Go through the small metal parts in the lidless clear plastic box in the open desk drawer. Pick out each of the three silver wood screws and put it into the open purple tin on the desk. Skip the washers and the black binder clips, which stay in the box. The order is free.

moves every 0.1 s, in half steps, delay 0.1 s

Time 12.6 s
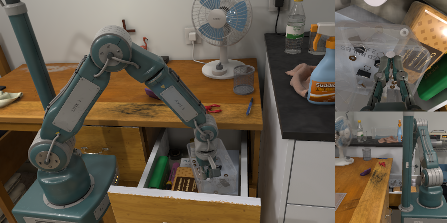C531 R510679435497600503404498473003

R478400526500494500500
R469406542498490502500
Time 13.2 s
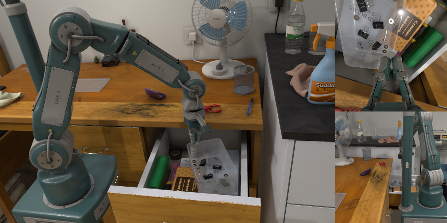C531 R503646447498600501407498462003

R460436577498480502500
R460442583498480500500
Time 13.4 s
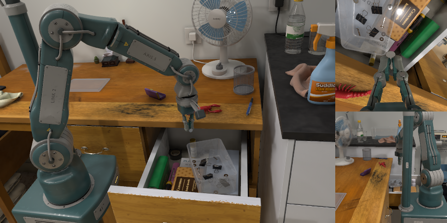C531 R499640453497600501409498458003

R459448587500482500500
R461456589500482502500
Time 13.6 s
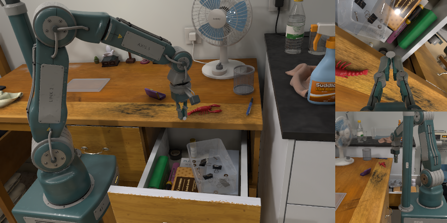C531 R495634462497600499413497451003

R463460593500480502500
R463468593500482500500
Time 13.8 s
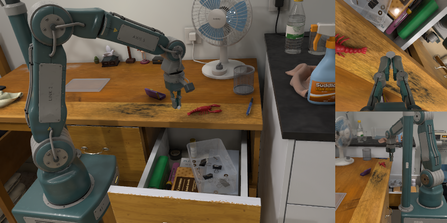C531 R490627475497600498418497443003

R463474597500482500500
R466482600500482502500
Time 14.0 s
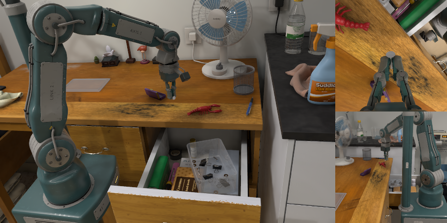C531 R486624485497600498422496437003

R466490600500482502500
R466500602500484502500
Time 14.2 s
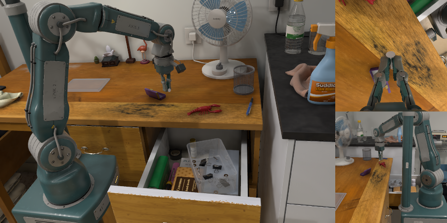C531 R482622497497600497427495432003

R470508600500486500500
R473520588
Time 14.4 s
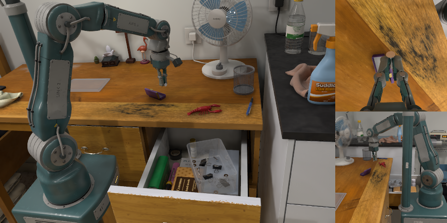C531 R478622508496600496431495428003

R478528573502498500500
R487530545
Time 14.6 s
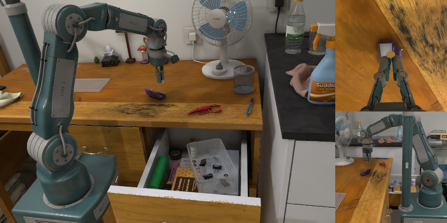C531 R476623516497600495434494425003

R493524519
R498512504
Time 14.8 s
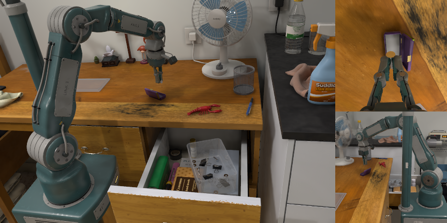C531 R474627524497600496434494425003

hold
R498496498
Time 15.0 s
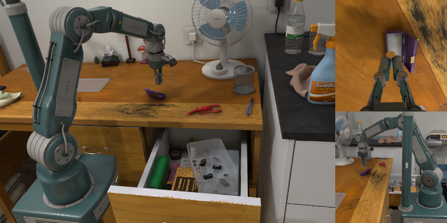C531 R474630525497600496434495425003

hold
R498498498
R498508496
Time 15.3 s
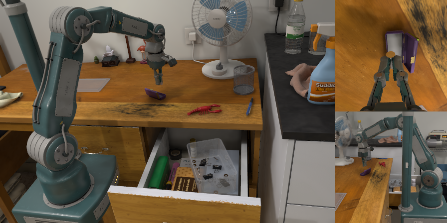C531 R474630525497600496434495425003

R498520494500498500500
R498532494
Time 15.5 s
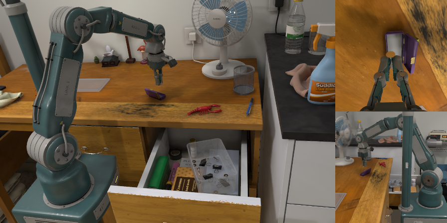C531 R474631525497600496434495425003

R498538494
R498530496
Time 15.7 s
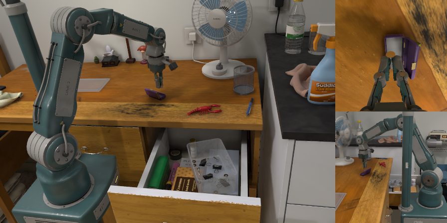C531 R474634524496600496435495425003

R498518498
R498506498
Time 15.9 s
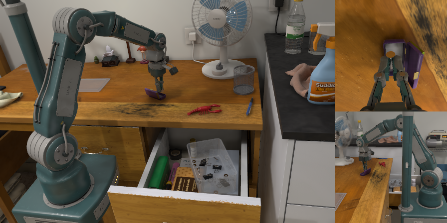C531 R474638524496600496434495425003

R498500498500500500510
R498498498500500500508
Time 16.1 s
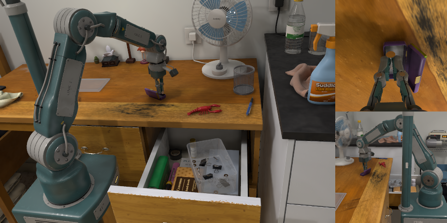C531 R474640524497600496434495425003

hold
hold
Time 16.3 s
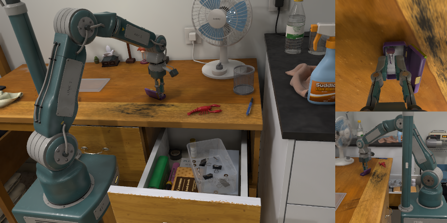C531 R474640524496600496434495425014

hold
hold
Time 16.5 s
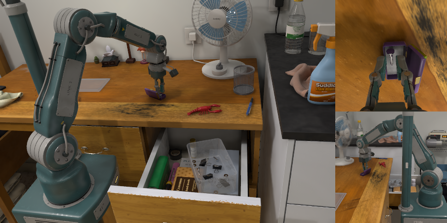C531 R474640524496600496434495425014

hold
hold
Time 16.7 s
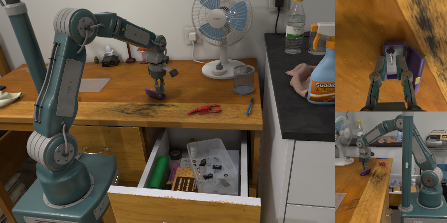C531 R474640524496600496434495425014

R500480498
R502462494502502500500
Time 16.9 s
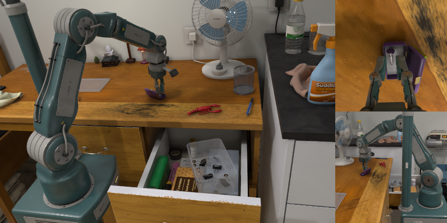C531 R474640524496600496434494425014

R510442475506508498500
R520430453508516499506
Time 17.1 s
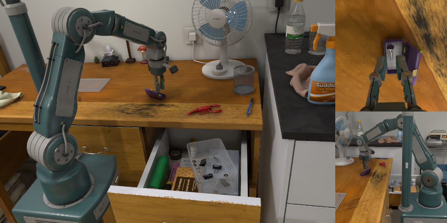C531 R474636524496600497434495425014

R529434432512524499500
R536452417516530499500
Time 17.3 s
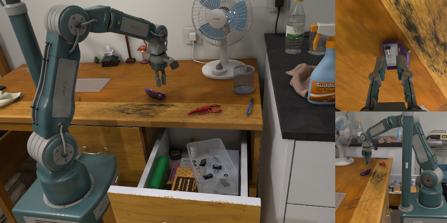C531 R477627517497600501428499431019

R539470409518530499500
R541482405520530502500
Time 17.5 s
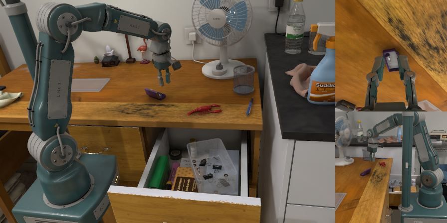C531 R482623507498600509420503440020

R543494405518530503500
R545504407518530503500
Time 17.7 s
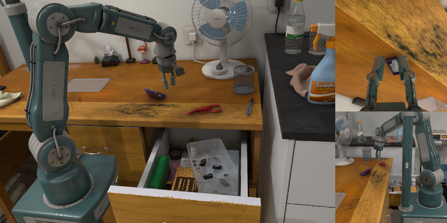C531 R487621497498599517414507450020

R547512407518530503500
R547518409518530505500
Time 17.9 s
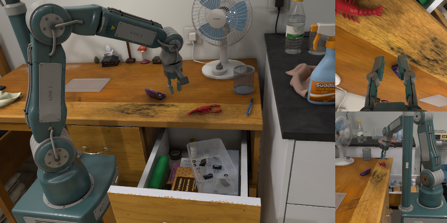C531 R491622489499598522410508458020

R547526413517530507500
R549534413517530507500
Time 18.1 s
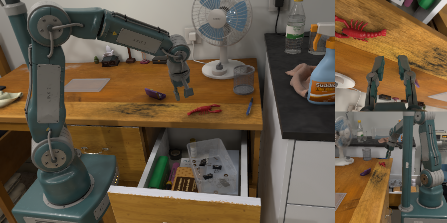C531 R497625477500595531404509472020

R550542418519530509500
R552548426519528509500
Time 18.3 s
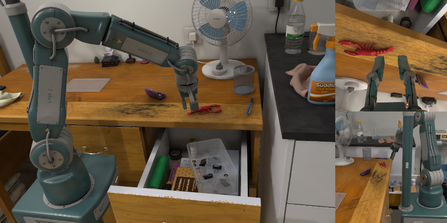C531 R503629467501593537401507484020

R551558436515524509500
R550570448512520507500
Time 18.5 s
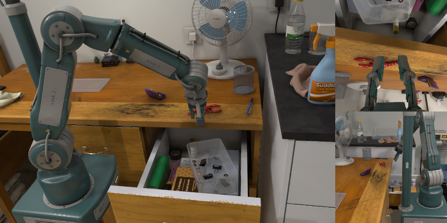C531 R509636460501590544400504495020

R545582465508512503500
R539586483
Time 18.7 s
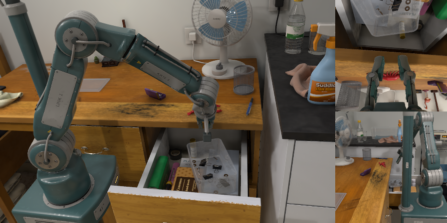C531 R515644454502588548400501502020

R530584502500500500500
R519574517
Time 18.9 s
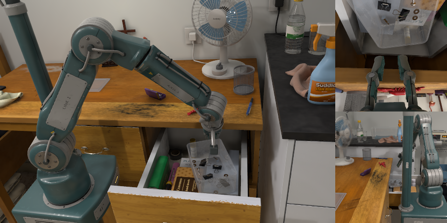C531 R519654453502587548400501503020

R507550519
R501528512
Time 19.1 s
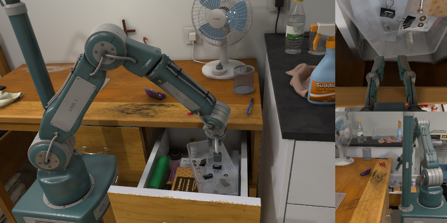C531 R521663456501588548400500502020

R498510506
R498500502
